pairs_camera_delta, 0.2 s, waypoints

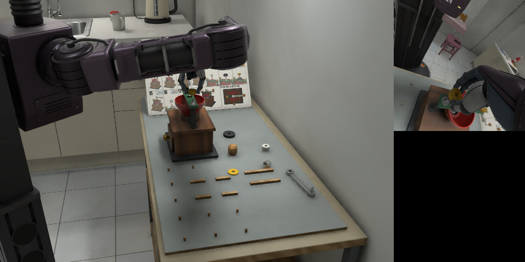R -13 -121 1141, 0 89 46, -97 -10 20, 20, tips 12 23 104, 21 57 105, 5 56 105, -9 36 47, -18 35 43. Base. Camera 656, 0 -89 -46

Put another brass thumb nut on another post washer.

position x=+1 y=+5 z=+3 rotation rx=+1.1 ry=+0.0 rz=-0.1 grip=-15 thumb thumb_x=+1 thumb_y=+11 thumb_z=-3 index index_x=-1 index_y=-6 index_z=-1 middle middle_x=+0 middle_y=-4 middle_z=-1 ring ring_x=+0 ring_y=+0 ring_z=+0 little little_x=+1 little_y=-1 little_z=+1
